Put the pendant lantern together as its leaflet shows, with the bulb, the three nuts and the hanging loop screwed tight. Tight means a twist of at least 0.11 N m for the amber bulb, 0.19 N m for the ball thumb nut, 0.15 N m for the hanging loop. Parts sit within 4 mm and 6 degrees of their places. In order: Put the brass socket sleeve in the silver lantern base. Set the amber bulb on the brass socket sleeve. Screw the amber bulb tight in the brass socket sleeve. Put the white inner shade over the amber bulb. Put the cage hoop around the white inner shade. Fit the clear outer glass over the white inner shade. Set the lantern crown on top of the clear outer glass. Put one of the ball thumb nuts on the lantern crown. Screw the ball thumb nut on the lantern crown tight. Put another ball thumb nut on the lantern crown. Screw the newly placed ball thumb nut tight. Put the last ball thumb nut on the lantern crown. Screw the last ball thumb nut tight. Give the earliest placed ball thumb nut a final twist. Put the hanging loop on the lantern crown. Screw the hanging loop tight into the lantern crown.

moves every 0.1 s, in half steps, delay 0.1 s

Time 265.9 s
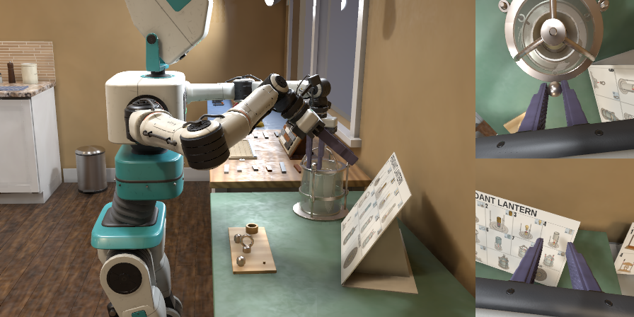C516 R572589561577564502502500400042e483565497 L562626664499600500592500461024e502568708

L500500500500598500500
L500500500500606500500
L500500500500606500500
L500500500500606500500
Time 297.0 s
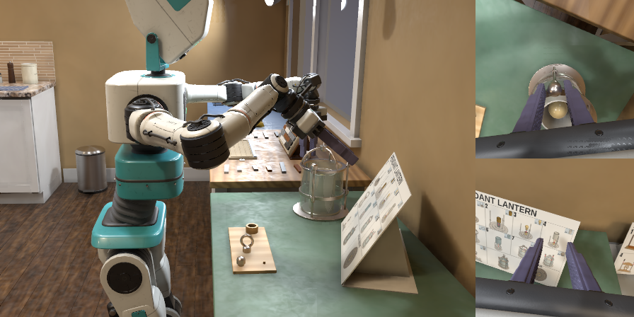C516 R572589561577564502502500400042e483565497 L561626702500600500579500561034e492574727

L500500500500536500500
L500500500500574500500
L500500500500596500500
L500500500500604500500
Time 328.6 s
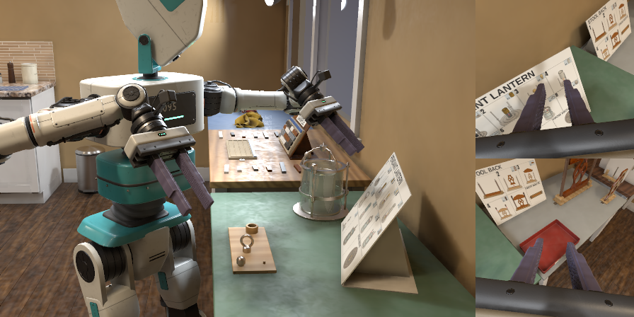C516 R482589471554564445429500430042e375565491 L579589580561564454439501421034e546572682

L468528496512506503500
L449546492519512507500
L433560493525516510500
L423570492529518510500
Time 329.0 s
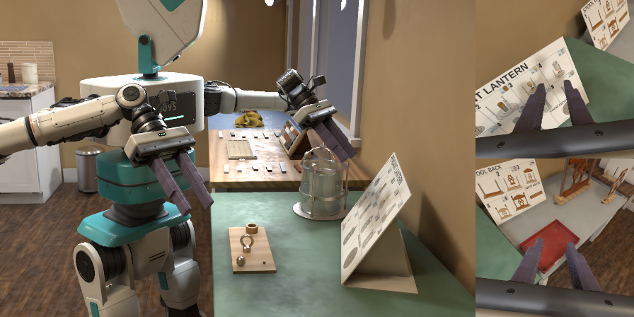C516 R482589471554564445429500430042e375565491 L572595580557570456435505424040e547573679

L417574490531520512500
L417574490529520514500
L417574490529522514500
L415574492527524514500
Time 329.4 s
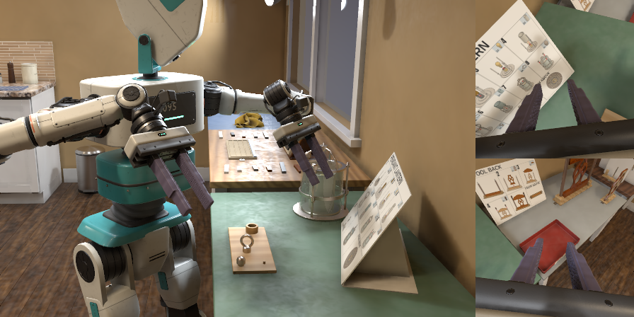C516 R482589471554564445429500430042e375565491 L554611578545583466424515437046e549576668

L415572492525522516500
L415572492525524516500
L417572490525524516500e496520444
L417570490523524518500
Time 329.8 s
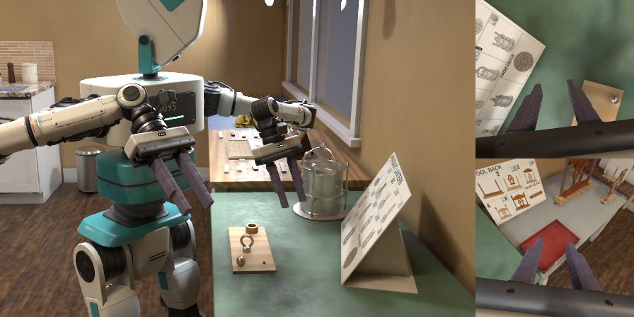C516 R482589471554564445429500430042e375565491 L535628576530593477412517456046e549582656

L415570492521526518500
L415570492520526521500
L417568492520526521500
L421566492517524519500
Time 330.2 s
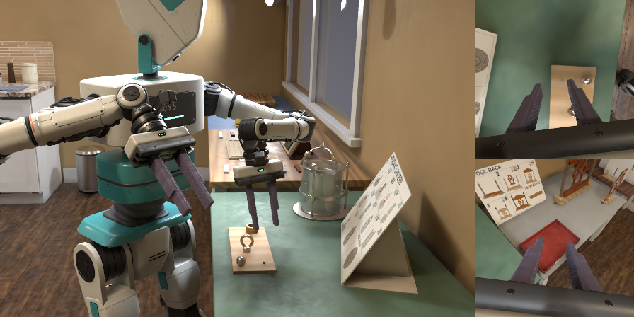C516 R482589471554564445429500430042e375565491 L517644574513599490403510476046e547588644

L431560493513520517500
L458550495507512512500
L484536499502506504500
L496518500
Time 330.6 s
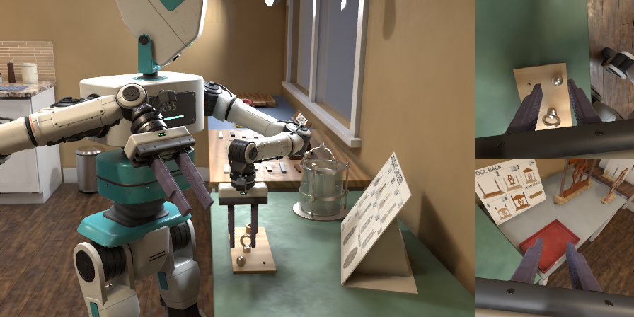C516 R482589471554564445429500430042e375565491 L502657573501600500400501491046e542595636

hold
hold
L502512500
L502524500
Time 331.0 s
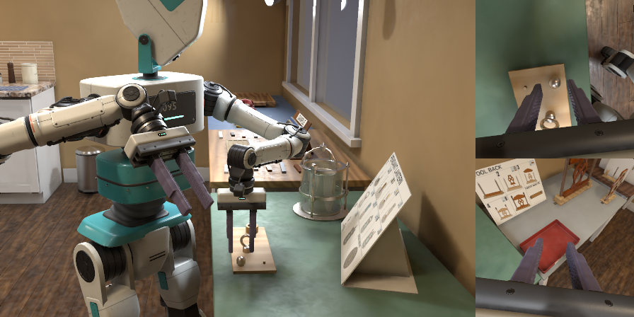C516 R482589471554564445429500430042e375565491 L502659573500600500400500492046e542596636

L500530500500498502500
L500532500
L502530500498500500500
L500522500
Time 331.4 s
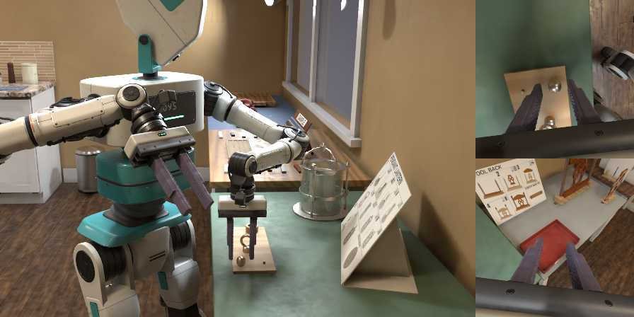C516 R482589471554564445429500430042e375565491 L502665573499600500400499491046e541599637

L500512500
hold
hold
L498498500500500500460
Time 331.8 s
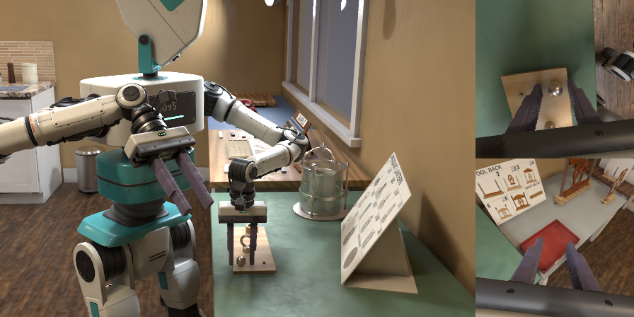C516 R482589471554564445429500430042e375565491 L502669573500600500400500492046e540600638

L500498500500500500460
L500500500500500500460
L500500500500500500462
hold
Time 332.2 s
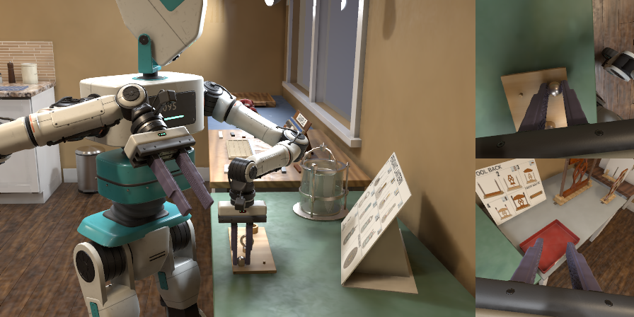C516 R482589471554564445429500430042e375565491 L502668573500600500400500492024e540600638

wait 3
L500482500
L506462502500496498500
L531452510495480492500
L558452520489462485500
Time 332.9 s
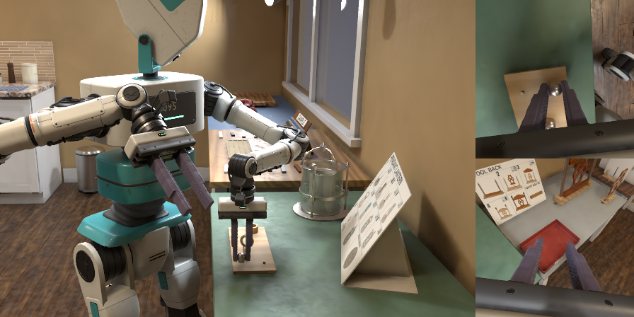C516 R482589471554564445429500430042e375565491 L503664573500600499400500490024e541598638

L580458528485448481500
L591464531480442479500
L593466533477442482500
L591466533475442482500
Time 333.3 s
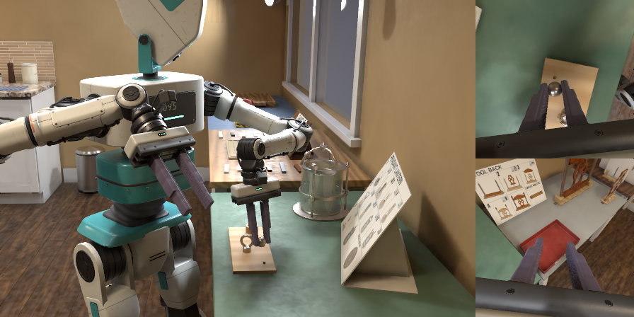C516 R482589471554564445429500430042e375565491 L519655578515598490411509455024e545594650

L591466533471442484500
L593464533469442484500
L593462537465442489500
L593460541463442491500
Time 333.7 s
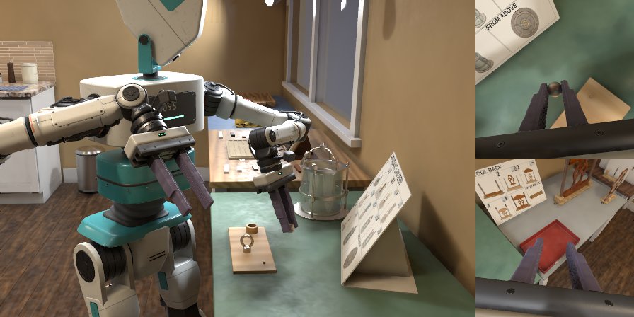C516 R482589471554564445429500430042e375565491 L539647586534592479441504419024e546591668

L590460549462442495500
L584460556462442501500
L579460562462442507500
L575462569465444509500
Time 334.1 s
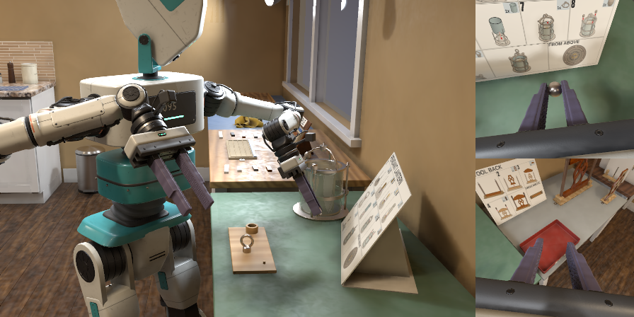C516 R482589471554564445429500430042e375565491 L559638596548583472482478404024e541585689

L570464575467444513500
L562464580469444518500
L555464586474446522500
L547466591476446524500
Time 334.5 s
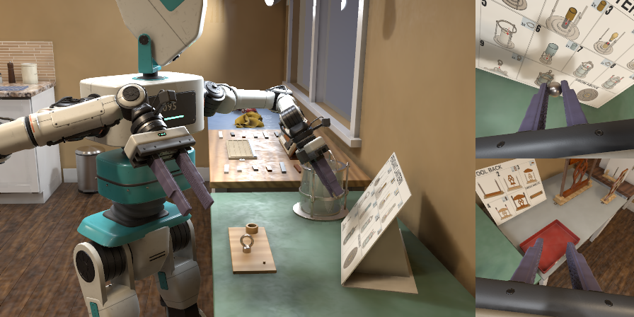C516 R482589471554564445429500430042e375565491 L575630613551581472527454415024e533573706

L539468593480446526500
L535470598486448529500e464468533
L532472600490446531500e474482522
L528472602492446531500e479490518
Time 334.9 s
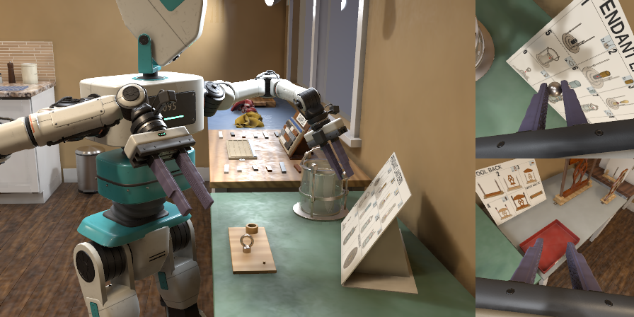C516 R482589471554564445429500430042e375565491 L584622634544587479567453442024e523563716

L526470602494446529500
L526470600496444526500
L526472602500442524500
L526472602502442524500
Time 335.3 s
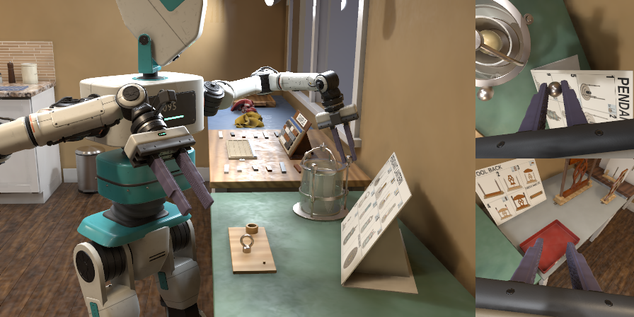C516 R482589471554564445429500430042e375565491 L591616657530595489593469480024e520561719

L526474600504444522500
L523484591506448522500
L510516557504466526500
L500548522502486526500
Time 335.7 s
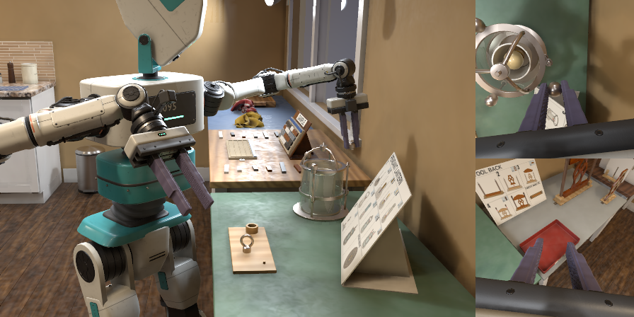C516 R482589471554564445429500430042e375565491 L596610678514599500597486521024e524563715

L498554506501496518500
L500542502
L500522500
hold
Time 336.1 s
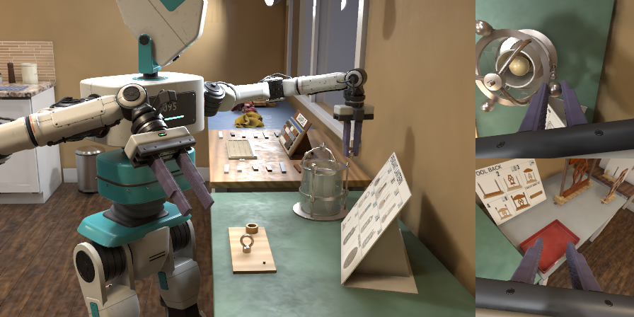C516 R483589471554564445429500430042e375565491 L596620681500600500596500528024e529567711

hold
hold
L498500502
L498502506
L497506508
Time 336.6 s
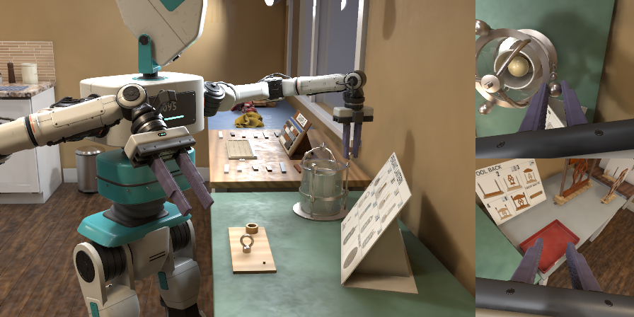C516 R482589471554564445429500430042e375565491 L596621681500600500596499528024e528566712

L497506508
L497506508
L497506510498500502500
L497506508
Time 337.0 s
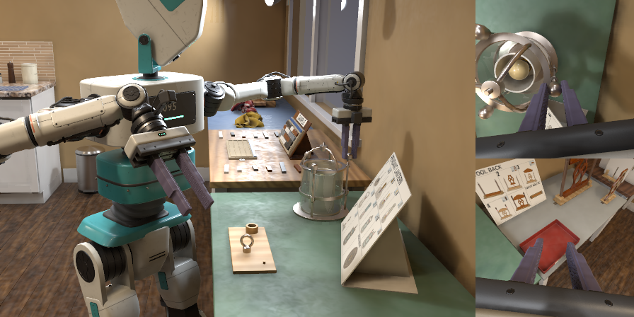C516 R482589471554564445429500430042e375565491 L595622683500600501596499528024e527565713

L500508502500500500500
L500510500
L500512500
L500510500
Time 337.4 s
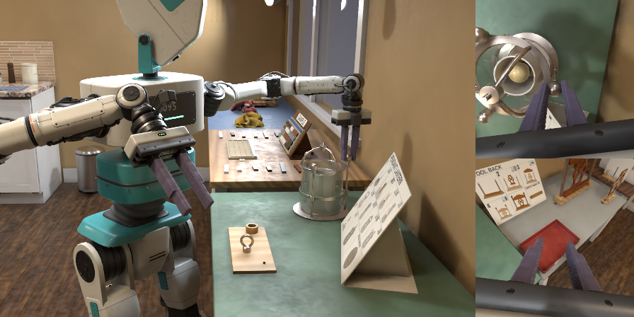C516 R482589471554564445429500430042e375565491 L595624684500600500596500527024e526565714

L500506500
hold
hold
L500502500500522500500
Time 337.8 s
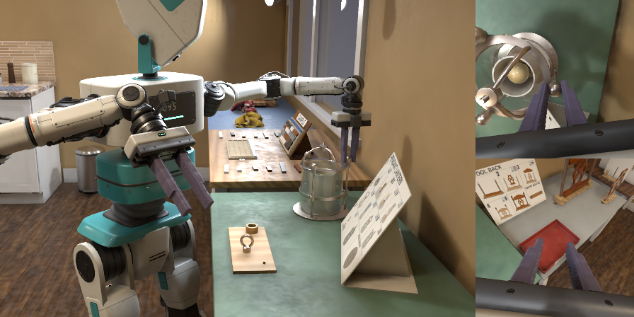C516 R482589471554564445429500430042e375565491 L595626684500600500596500527024e526565714

L500502500500548500500
L500502500500574500500
L500502500500594500500
L500502500500602500500
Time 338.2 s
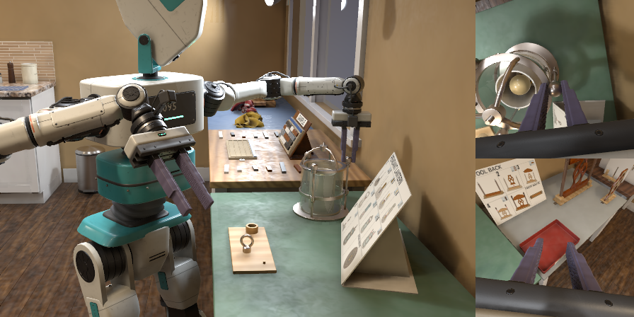C516 R482589471554564445429500430042e375565491 L595626684500600500599500484024e526565714

L500502500500604500500
L500502500500606500500
L498502500500606500500
L498502500500604500500
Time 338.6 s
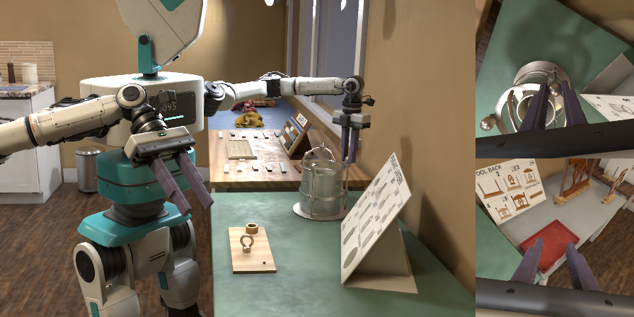C516 R482589471554564445429500430042e375565491 L595626684500600500557500418024e526565714

L498502500500604500500
L498502500500604500500
L498504502500604500500
L498504502500604502500
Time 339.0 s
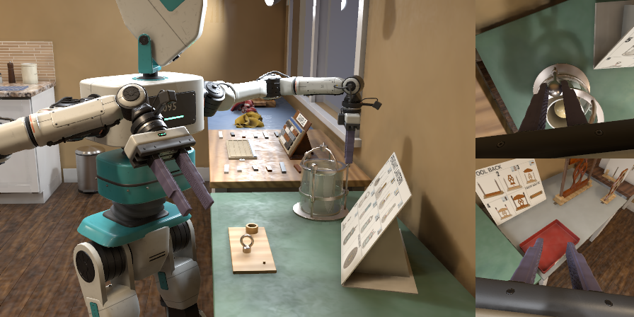C516 R482589471554564445429500430042e375565491 L595626684501600500481500402024e526565714

L498504502500604502500
L498504502500606500500
L498504502500606500500
L498504502500604502500
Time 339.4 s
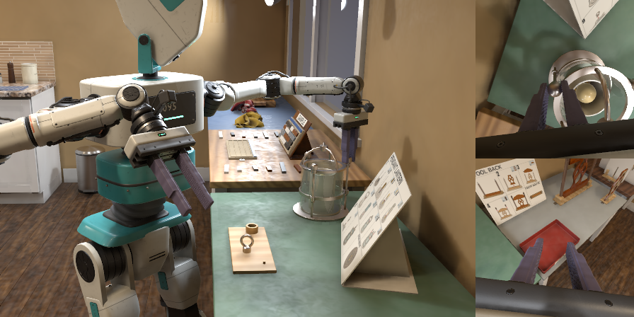C516 R482589471554564445429500430042e375565491 L595626684501600500416500446024e526564714

L500504502502604500500
L500504502502604500500
L500504502500604500500
L500504502500604500500
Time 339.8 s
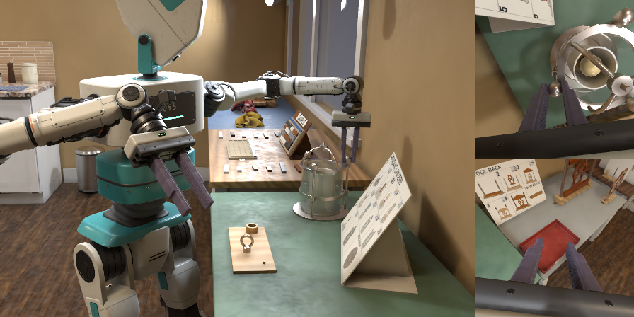C516 R482589471554564445429500430042e375565491 L595626684500600500403501523024e526564714

L500504502502604500500
L500504502502604500500
L500504502500604500500
L500504502500604500500
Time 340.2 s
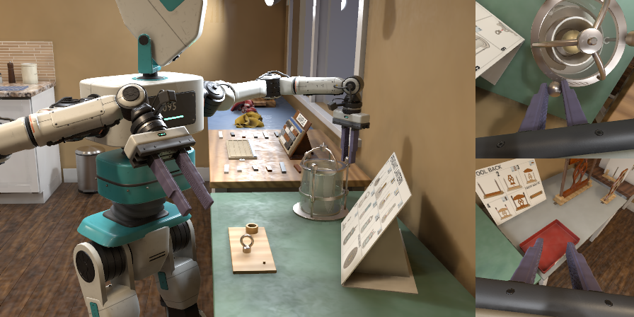C516 R482589471554564445429500430042e375565491 L595626684500600500449501586024e526564714

L500504502502602500510
L500504502500584500500
L500504502500558500500
L500504502502530500500
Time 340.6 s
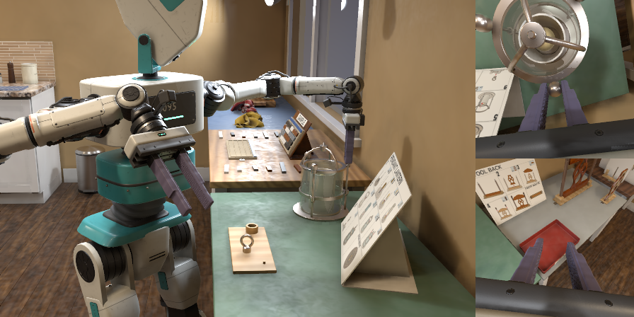C516 R482589471554564445429500430042e375565491 L595626684500600499516501599024e526564714

L502502500500510500500
hold
hold
hold
hold
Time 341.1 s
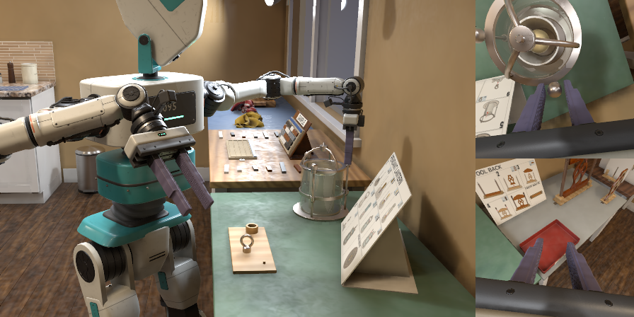C516 R482589471554564445429500430042e375565491 L595626684500600500524500597034e526564714

L500500500500478500500
L500500500500450500500
L500500500500424500500
L500500502500406500500
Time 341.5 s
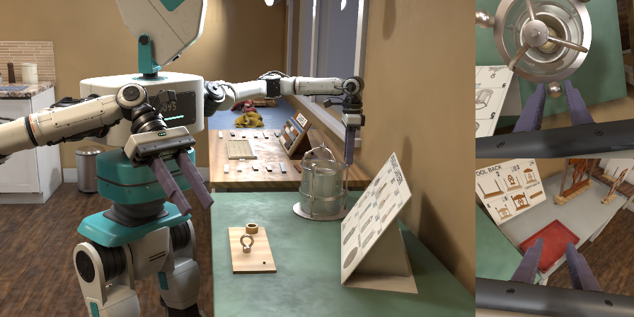C516 R482589471554564445429500430042e375565491 L595626684500600500498500600034e526564714

L500500502500396500500
L500500500500394500500
L500500500500394500500
L500500500500394500500
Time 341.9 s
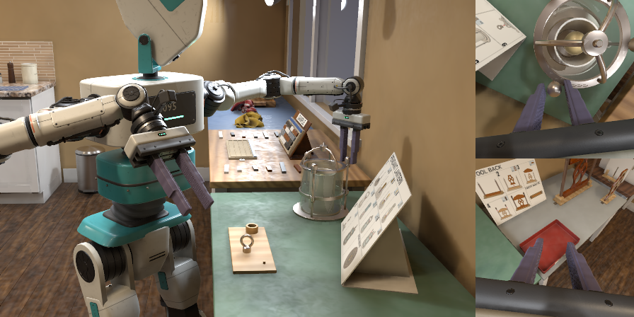C516 R482589471554564445429500430042e375565491 L595626684500600500427500569034e526564714

L500500500500394500500
L500500500500396500500
L500500500500396500500
L500500500500394500500
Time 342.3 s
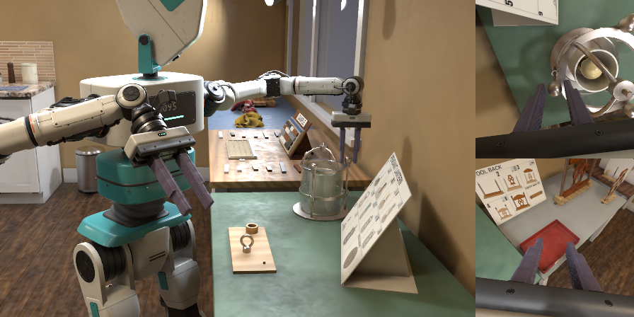C516 R482589471554564445429500430042e375565491 L595626684500600500400500495034e526564714

L500500500500394500500
L500500500500394500500
L500500500500394500500
L500500500500394500500
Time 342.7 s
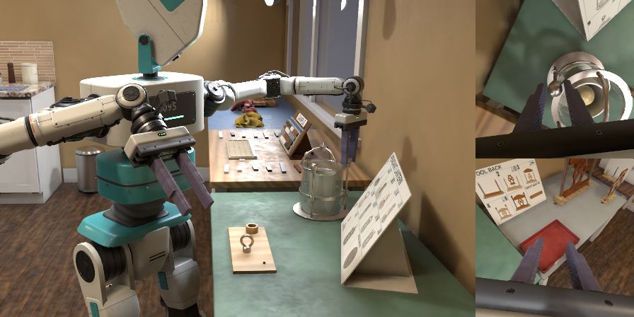C516 R482589471554564445429500430042e375565491 L595626684500600500436500424034e526564714

L500500500500396500500
L500500500500396500500
L500500500500394500500
L500500500500394500500
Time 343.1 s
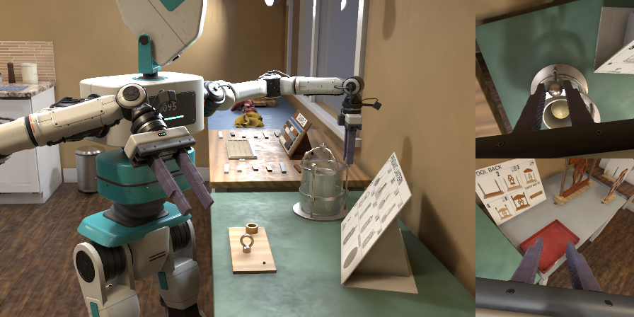C516 R482589471554564445429500430042e375565491 L595626684500600500511500401034e526564714

L500500500500394500500
L500500500500394500500
L500500500500394500500
L500500500500394500500
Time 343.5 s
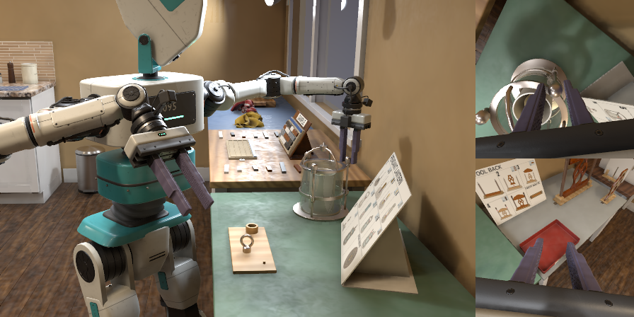C516 R482589471554564445429500430042e375565491 L595626684500600500580500440034e526564714

L500500500500396500500
L500500500500396500500
L500500498500394502500
L500500498500398502466
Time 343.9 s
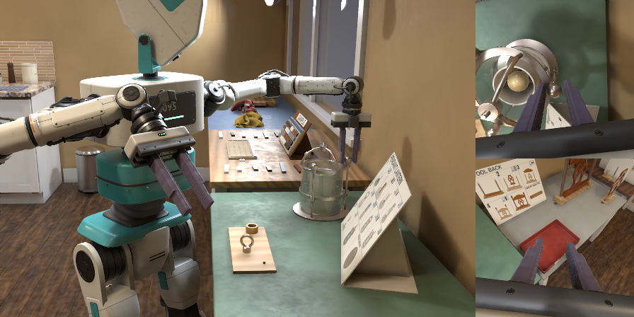C516 R482589471554564445429500430042e375565491 L595626684500600500599500517034e526563714

L498500500500418500500
L500500502500444500500
L500500500500490500500
L502502500500536500500
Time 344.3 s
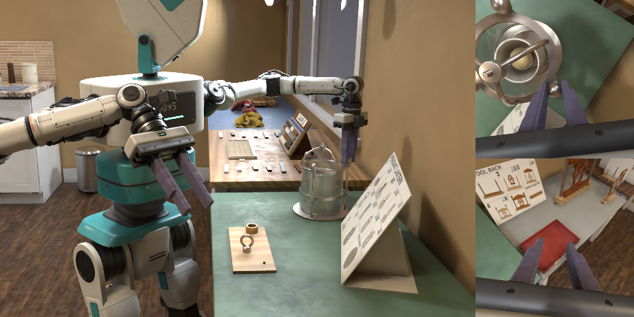C516 R482589471554564445429500430042e375565491 L595626684500600500577500564024e526564714

L502502500500574500500
L500502500500596500500
L500502500500604500500
L500502498500606500500
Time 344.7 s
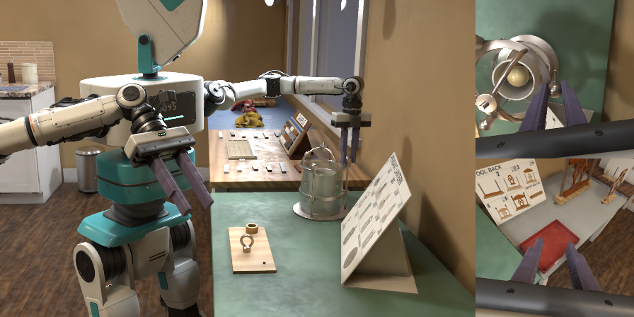C516 R482589471554564445429500430042e375565491 L595626684500600500599500510024e526564714

L500502498500606500500
L500502498500606500500
L498502500500606500500
L498502500500606500500
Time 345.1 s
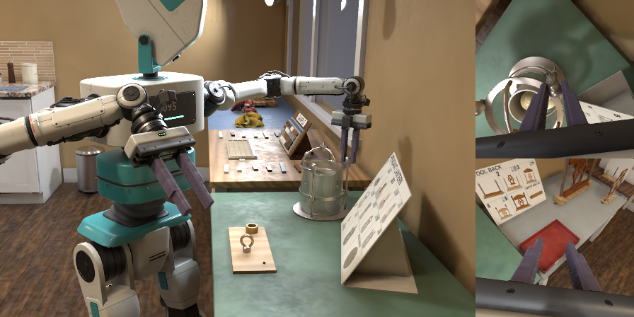C516 R482589471554564445429500430042e375565491 L595626684500600500576500435024e526564714

L498502500500606500500
L498502500500606500500
L498502500500606500500
L498502500500606500500
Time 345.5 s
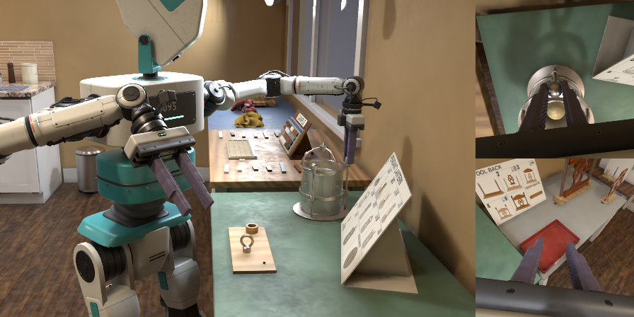C516 R482589471554564445429500430042e375565491 L595626684500600500504500400024e526564714

L498502502500606502500e500504502
L498502502500606502500
L498502502500606500500
L498502502500604500500
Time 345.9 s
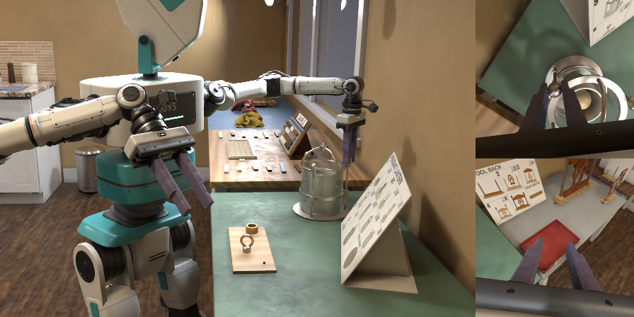C516 R482589471554564445429500430042e375565491 L595626684501600500430500429024e526564714

L498502504500604502500
L498502504500606502500
L498502504502606500500
L500502504502606500500
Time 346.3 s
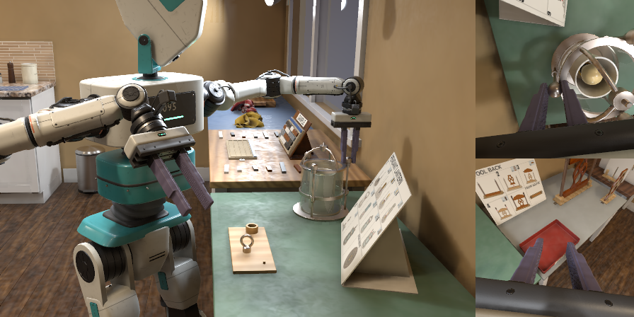C516 R482589471554564445429500430042e375565491 L595626684500600500400500502024e526564714

L500502504500606500500
L500502504500604500500
L500502504502604500500
L502502504502606500500
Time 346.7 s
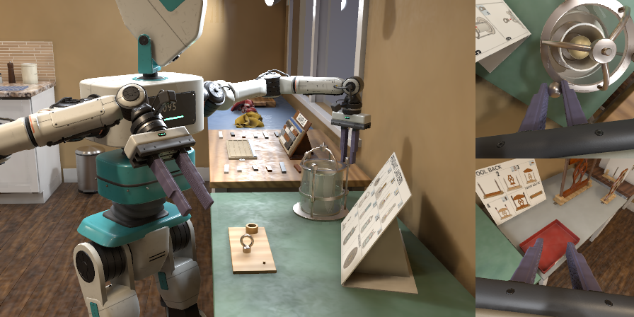C516 R482589471554564445429500430042e375565491 L595626684500600499432501574024e526563714

L502502504502606500500
L502502502500602500510
L502502502500582500500
L502502502500558498500
